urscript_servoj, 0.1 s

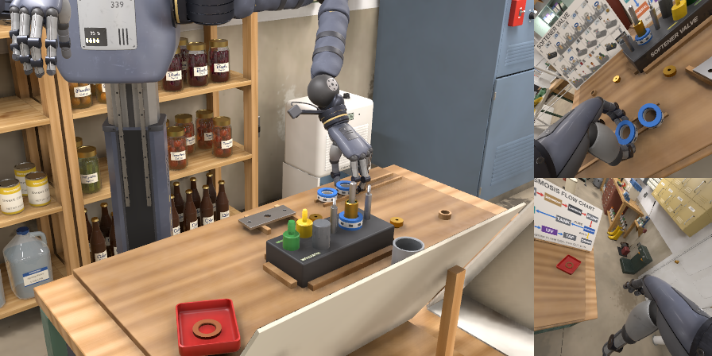R joints 113 21 -87 105 -104 91 -96, 507 -5 1224, 0 0 -100, 100 0 0, 96, tips 15 -12 123, 21 106 124, 4 106 125, -13 107 122, -28 104 102. L joints 82 120 -129 126 12 -36 87, 246 527 876, 0 0 -100, -82 -58 0, 38, tips 15 -19 124, 24 -73 126, 6 -72 125, -10 -41 65, -21 -39 59. Torso joints 763. Base. Camera 1510 294 1445, -92 4 -40, 4 100 0
servoj([1.9650, 0.3705, -1.5210, 1.8374, -1.8067, 1.5920, -1.6828]) # right
rq_move(0) # right
set_thumb([0.015, -0.012, 0.123]) # right
set_index([0.021, 0.106, 0.124]) # right
set_middle([0.004, 0.106, 0.125]) # right
set_ring([-0.013, 0.107, 0.122]) # right
set_little([-0.028, 0.104, 0.102]) # right
servoj([1.4252, 2.0900, -2.2512, 2.1905, 0.2082, -0.6345, 1.5245]) # left
rq_move(154) # left
set_thumb([0.015, -0.019, 0.124]) # left
set_index([0.024, -0.073, 0.126]) # left
set_middle([0.006, -0.072, 0.125]) # left
set_ring([-0.010, -0.041, 0.065]) # left
set_little([-0.021, -0.039, 0.059]) # left
set_torso([0.763])
set_base([0.000, 0.000, 0.0000])

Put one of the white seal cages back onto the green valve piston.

servoj([1.9650, 0.3718, -1.5208, 1.8388, -1.8067, 1.5919, -1.6825]) # right
servoj([1.3691, 2.1109, -2.1649, 2.2243, 0.2699, -0.6405, 1.4854]) # left
rq_move(199) # left
set_thumb([0.017, -0.043, 0.119]) # left
set_index([0.023, -0.061, 0.123]) # left
set_middle([0.006, -0.062, 0.122]) # left
set_ring([-0.010, -0.041, 0.062]) # left
set_little([-0.021, -0.039, 0.056]) # left
set_base([0.000, 0.000, 0.0002])
